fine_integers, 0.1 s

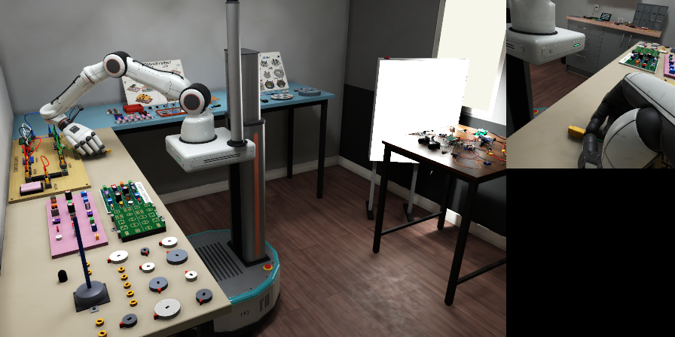R 444 -240 852, -51 6 -86, -22 96 19, 0, tips 24 56 155, 26 76 157, 9 61 105, -14 57 93, -30 56 84. Base. Camera 620 1661 1516, -41 -82 -39, -89 45 -2
44424,-23951,85195,3582,-25941,-1744,0,2437,5564,15455,2622,7593,15738,925,6132,10522,-1385,5702,9345,-3034,5578,8424,0,0,0

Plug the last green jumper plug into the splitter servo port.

44401,-23956,85179,3585,-25938,-1752,0,2428,6059,15223,2706,7029,15408,924,6032,10022,-1386,5705,8961,-2934,5578,8024,1,-7,0
